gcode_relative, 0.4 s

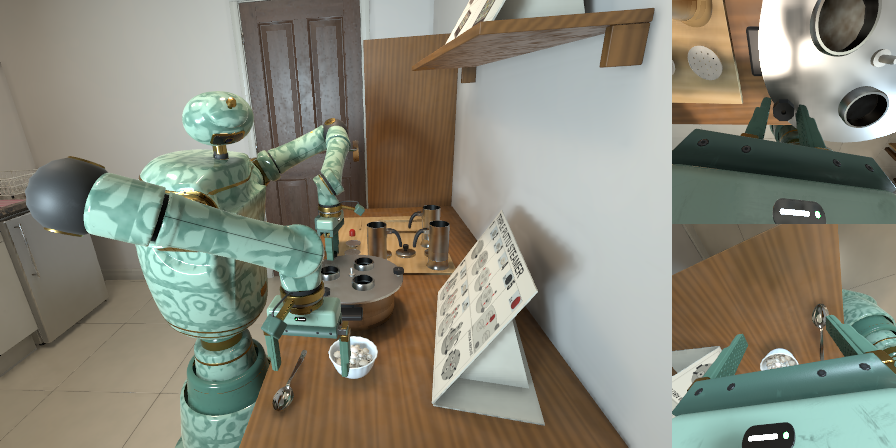R 364 -421 961, 0 0 -100, -99 10 0, 110. L 357 71 947, 0 0 -100, -22 -98 0, 36. Base. Camera 474 -916 1388, -10 94 -33, 99 8 -6

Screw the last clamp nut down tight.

T2 G91 G1 X-0.3 Y-0.2 Z-0.7 A0.5 B0.5 C49.2 S36.0
